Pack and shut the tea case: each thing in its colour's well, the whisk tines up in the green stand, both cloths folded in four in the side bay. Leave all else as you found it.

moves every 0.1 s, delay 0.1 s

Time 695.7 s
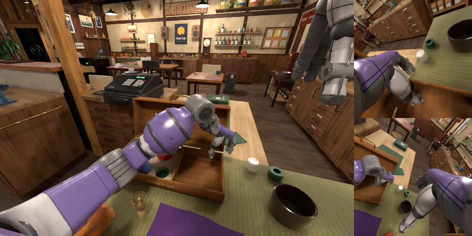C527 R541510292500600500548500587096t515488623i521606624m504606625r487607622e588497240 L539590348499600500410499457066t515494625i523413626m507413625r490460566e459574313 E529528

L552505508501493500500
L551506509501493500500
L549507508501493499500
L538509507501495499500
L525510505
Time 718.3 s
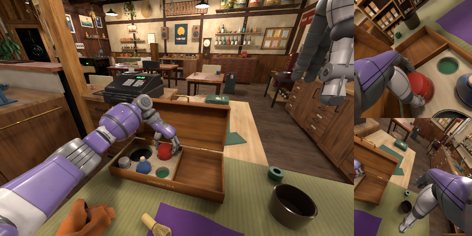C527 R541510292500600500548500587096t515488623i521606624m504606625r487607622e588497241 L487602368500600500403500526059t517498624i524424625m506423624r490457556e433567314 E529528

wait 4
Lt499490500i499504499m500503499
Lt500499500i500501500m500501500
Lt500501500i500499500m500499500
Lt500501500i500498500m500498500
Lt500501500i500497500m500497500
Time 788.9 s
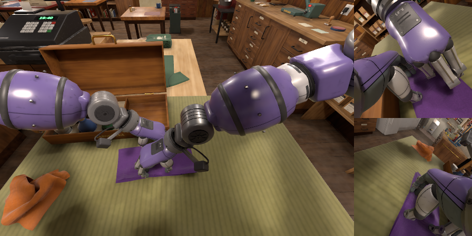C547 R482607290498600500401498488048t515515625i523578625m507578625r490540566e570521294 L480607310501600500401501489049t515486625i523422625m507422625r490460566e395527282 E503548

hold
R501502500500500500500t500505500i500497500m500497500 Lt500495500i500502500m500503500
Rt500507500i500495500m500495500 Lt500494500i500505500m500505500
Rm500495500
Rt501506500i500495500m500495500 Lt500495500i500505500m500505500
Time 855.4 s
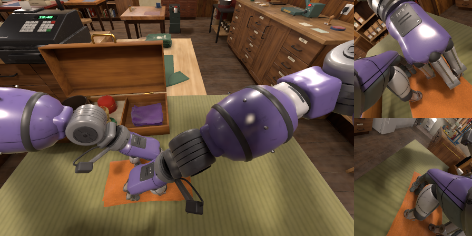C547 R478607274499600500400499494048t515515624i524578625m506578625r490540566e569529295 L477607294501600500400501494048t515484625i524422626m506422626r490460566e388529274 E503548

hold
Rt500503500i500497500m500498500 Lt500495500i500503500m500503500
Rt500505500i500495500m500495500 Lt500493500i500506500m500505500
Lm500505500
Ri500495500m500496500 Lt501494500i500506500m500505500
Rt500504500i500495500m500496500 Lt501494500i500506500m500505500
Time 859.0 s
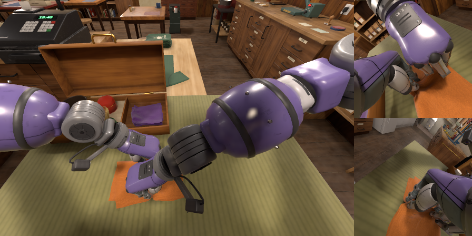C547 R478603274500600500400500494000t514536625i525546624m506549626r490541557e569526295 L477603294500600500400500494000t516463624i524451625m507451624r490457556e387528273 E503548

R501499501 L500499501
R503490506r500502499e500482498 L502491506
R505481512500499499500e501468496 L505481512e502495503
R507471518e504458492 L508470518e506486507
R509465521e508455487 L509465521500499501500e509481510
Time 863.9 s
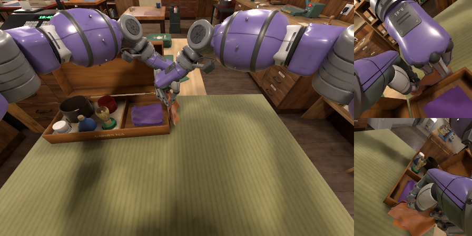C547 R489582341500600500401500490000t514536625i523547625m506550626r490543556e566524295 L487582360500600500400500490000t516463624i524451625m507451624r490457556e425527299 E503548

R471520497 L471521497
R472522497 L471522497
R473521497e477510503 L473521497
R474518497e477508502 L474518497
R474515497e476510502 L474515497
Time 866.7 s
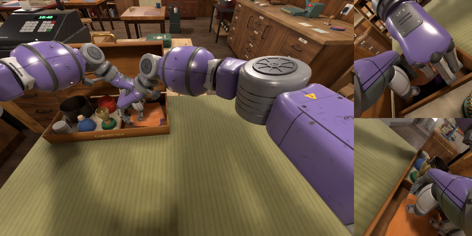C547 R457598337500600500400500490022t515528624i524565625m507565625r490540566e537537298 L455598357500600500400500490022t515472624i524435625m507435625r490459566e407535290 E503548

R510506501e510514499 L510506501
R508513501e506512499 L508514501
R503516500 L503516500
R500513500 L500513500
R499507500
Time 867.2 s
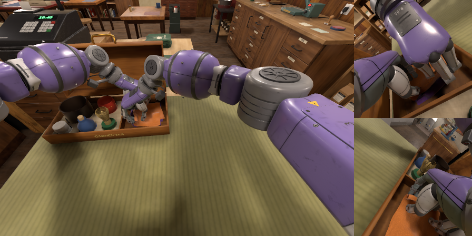C547 R460601338500600500400500490022t515528624i524565625m507565625r490540566e540542297 L458601357500600500400500490022t515472624i524435625m507435625r490459566e408537291 E503548

R500498500 L500496500
R500490500 L500487500
R501479500 L500477500
R501470500 L501469500
R503462500 L503460500
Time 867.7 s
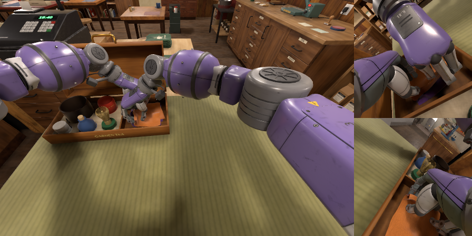C547 R460598338500600500400500490022t515528624i524565625m507565625r490540566e540541297 L458597357500600500400500490022t515472624i524435625m507435625r490459566e408535291 E503548

R506456499e509474502 L502454498e494475498
R513455495e518471502 L494453490e488474491
R521454491e528472500 L485454483500499500500e480476484
R530462489500501500500e537478497 L479465477499497500500
R534469491500504500500e539481495 L477474476499493500500
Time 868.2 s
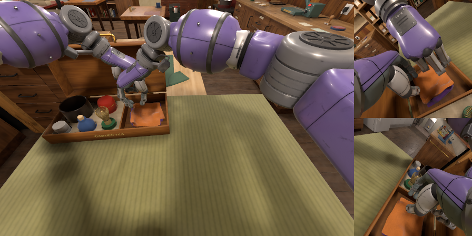C547 R465575336500600501400500490022t515528624i524565625m507565625r490540566e549527298 L455574353500600500401500490022t515472624i524435625m507435625r490459566e402523287 E503548

R531479496501510501500 L481485479500488500500
R526485502502515502500 L486490484500484500500
R525489506502518502500 L488492485499481500500
R525490509502518501500 L488493485500481499500
R525489510502519501500 L487494485500481499500
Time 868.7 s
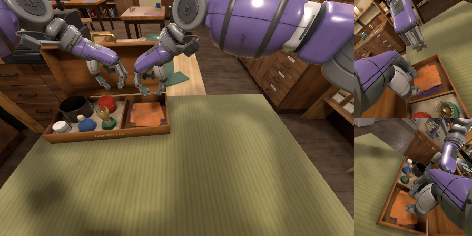C547 R481564334498600504401498511022t515528624i524565625m507565625r490540566e569519294 L446565343499600500406499467022t515472624i524435625m507435625r490459566e388519273 E503548

R525489509502519502500e524483487 L487493484500481500500
R526490509503518502500 L488493484500481500500
R526490510503518501500 L488493484499481500500
R526489510503519501500 L488494484499480500500
R526489510503519502500 L488493484500480500500
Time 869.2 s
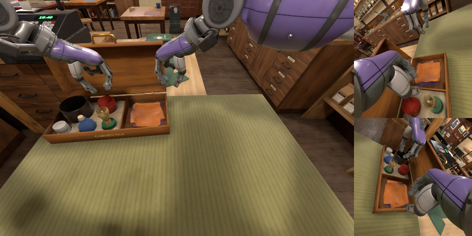C547 R495558340498600509410494543022t515528624i524565625m507565625r490540566e581511287 L439561335500600500423500436022t515472624i524435625m507435625r490459566e379520259 E503548

R526489509503519502500 L488493484500481500500
R525490509502518501500 L488493485500481500500
R525489510502518501500e511486487 L487493484499481500500
R525490510503518502500e510488488 L488494484499481500500
R526489510503519502500 L488493485500481500500
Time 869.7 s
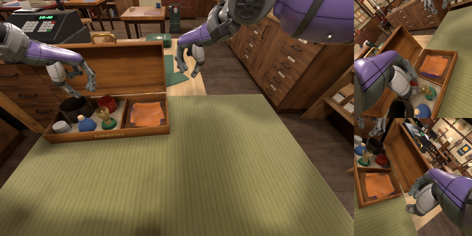C547 R509553345499599515430489571022t515528624i524565625m507565625r490540566e589505280 L433558326500600500451500413022t515472624i524435625m507435625r490459566e375522248 E503548

R526489509503519501500 L489494486500483500500
R525490509503518501500 L492495490500487500500
R525489510503518501500 L494497493500491500500
R525490510502519501500
R525489510503519502500 L499500499499499500500
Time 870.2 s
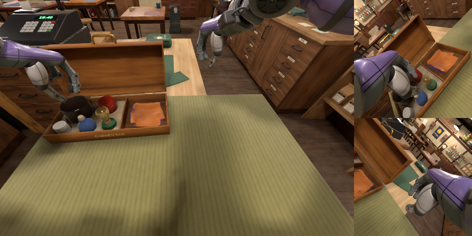C547 R522547350502598520459482589022t515528624i524565625m507565625r490540566e594502275 L428555320500600501477501403022t515472624i524435625m507435625r490459566e373525241 E503548

R525489510503518501500e502494495 L500500500
R525490510503518501500e500493496
R525489510503519501500e499493497
R525489509503519501500e499495498
R525490510502519501500e498499501
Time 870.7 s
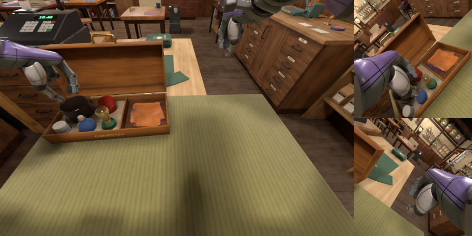C547 R536541356506597524492476597022t515528624i524565625m507565625r490540566e595500273 L427555319500600500478500403022t515472624i524435625m507435625r490459566e373525241 E503548

R525490510502518501500e499504503
R525490510503518502500
R526489510503519502500
R525490510503519501500
R524490510503518501500
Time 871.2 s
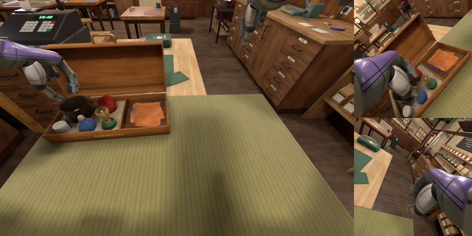C547 R550535361511596525526472593022t515528624i524565625m507565625r490540566e594500274 L427555319500600500478500403022t515472624i524435625m507435625r490459566e373525241 E503548

R522491509503517501500
R518492507502514501500
R513494505501510500500
R509496503501507500500
R505498502
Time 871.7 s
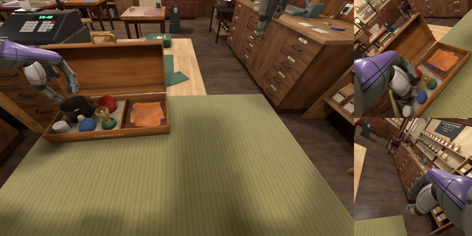C547 R561531365517595525551470580022t515528624i524565625m507565625r490540566e591498276 L427555319500600500478500403022t515472624i524435625m507435625r490459566e373525241 E503548

hold
hold
hold
B499501503
B499502512
B499504525
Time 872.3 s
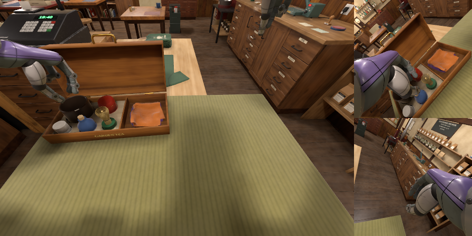C547 R562530366517595525553469579022t515528624i524565625m507565625r490540566e590498276 L427555319500600500478500403022t515472624i524435625m507435625r490459566e373525241 E503548

B498505538
B498507550
B497508559
B497510566
B496511571
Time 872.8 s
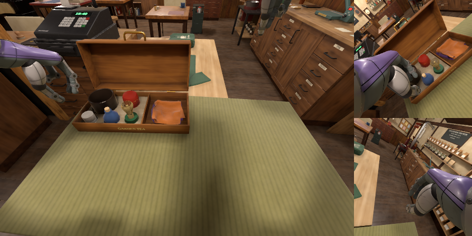C547 R562530366517595525553469579022t515528624i524565625m507565625r490540566e590498276 L427555319500600500478500403022t515472624i524435625m507435625r490459566e373525241 E503548

B496511575
B496511578
B496511579
B496510575
B496510570
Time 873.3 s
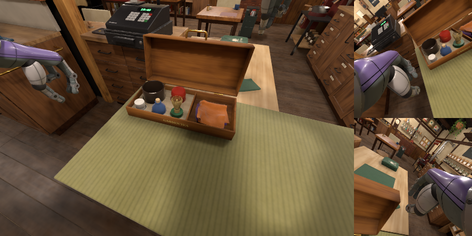C547 R562530366517595525553469579022t515528624i524565625m507565625r490540566e587498279 L427555319500600500478500403022t515472624i524435625m507435625r490459566e371525237 E503548

B496509563
B497508556
B498506544
B499505533
B499503521
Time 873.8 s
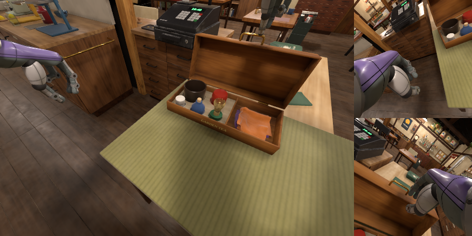C547 R562530366518595525553469579022t515528624i524565625m507565625r490540566e589498278 L427555319501600500478500403022t515472624i524435625m507435625r490459566e372525240 E503548

hold
hold
hold
hold
hold
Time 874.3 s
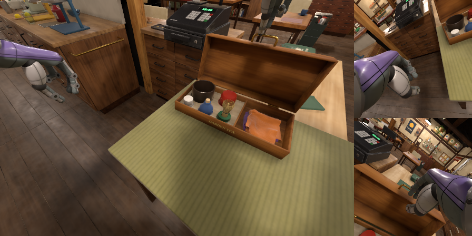C547 R562530366517595525553469579022t515528624i524565625m507565625r490540566e590498276 L427555319500600500478500403022t515472624i524435625m507435625r490459566e373525241 E503548

hold
hold
hold
R506502510
R513504520
R520506531
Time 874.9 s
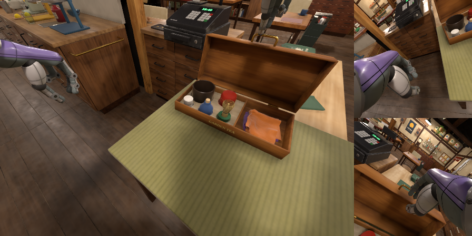C547 R563530367517595525553469579022t515528624i524565625m507565625r490540566e590499277 L427555319500600500478500403022t515472624i524435625m507435625r490459566e373525241 E503548

R525507539
R525509539
R522511534e484510514
R515516524
R510520515
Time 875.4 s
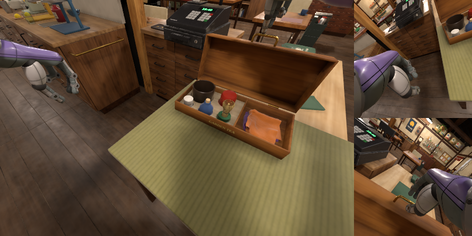C547 R575535385517595525553470579022t515528624i524565625m507565625r490540566e583505284 L427555319500600500478500403022t515472624i524435625m507435625r490459566e373525241 E503548

R506521509
R504519506
R502512503
R500504501
hold
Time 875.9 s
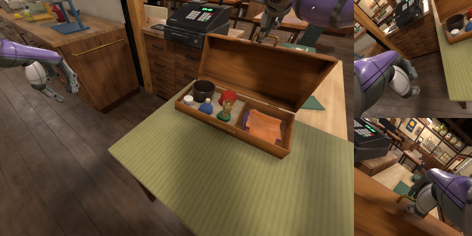C547 R578544390517595525553469579022t515528624i524565625m507565625r490540566e582510286 L427555319500600500478500403022t515472624i524435625m507435625r490459566e373524241 E503548

hold
Rt500505500i500496500m500495500
hold
Ri500496500m500495500
Rt500504500i500496500m500495500
Rt500504500i500496500m500495500
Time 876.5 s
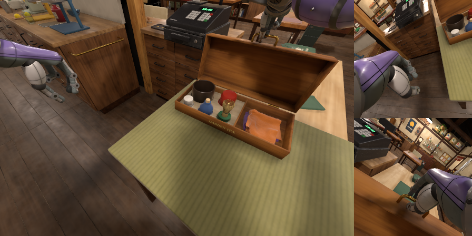C547 R578544390517595525553469579012t515533624i524561625m507560625r490540566e582510287 L427555319500600500478500403022t515472624i524435625m507435625r490459566e373525241 E503548

Rt500504500i500495500m500495500
Rt500504500i500495500m500495500
Rt500504500i500495500m500495500
Rt500505500i500495500m500496500
Rt500502499i500499499m500499499
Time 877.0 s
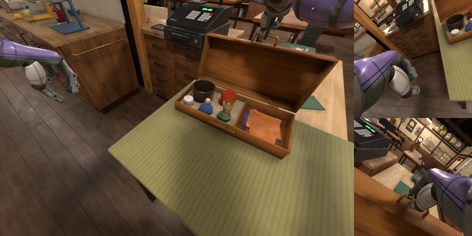C547 R578544390517595525553469579001t515538625i524554625m507553625r490540566e582510287 L427555319500600500478500403022t515472624i524435625m507435625r490459566e373525241 E503548

R498499497t501507497i499499498m499498498r500500498
R494498490501500500500t501511495i499497498m499497497r500500497
R488497481502500499500t501513495i499496498m499495497r500500497
R482496473t501509497i499494498r500500497e515489487
R477497466502500499500m500496498r500500497
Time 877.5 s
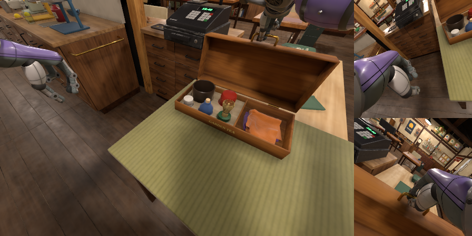C547 R575543384518594527553467578000t516544622i524553624m506550624r490540563e585509284 L427555319500600500478500403022t515472624i524435625m507435625r490459566e373525241 E503548

R475499463502500498500t501508497i499495499r500500497
R474502461502500498500r500500497
R474506461502500499500r500501497e508493491
R475509464502500499500t501509497i498495498r500501497
R484507478m500496499
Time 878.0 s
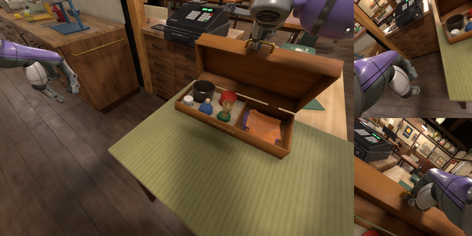C547 R563544367521593532552462576000t516544623i524552625m506550624r490540559e592505277 L427555319500600500478500403022t515472624i524435625m507435625r490459566e373525241 E503548

R494504492r500501498
Ri499495498m500495498
Rr500501499
R500500500500500500500t499500500i500499500m500499500r500501499
R497502495m499500500r500501501
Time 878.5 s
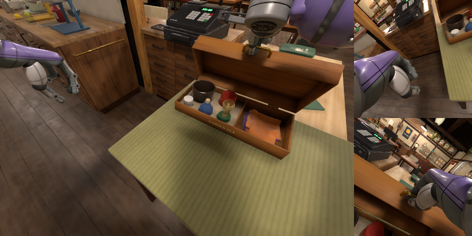C547 R559546361521592532552461576000t516544623i523552625m507550624r490542556e593504277 L427555319500600500478500403022t515472624i524435625m507435625r490459566e373525241 E503548

R493505489501500499500i500499500r500500502
R488509482r500499503
R484513476501500498500m500499500r500499503
R481518472501500498500
R480523470502500498500e493504507
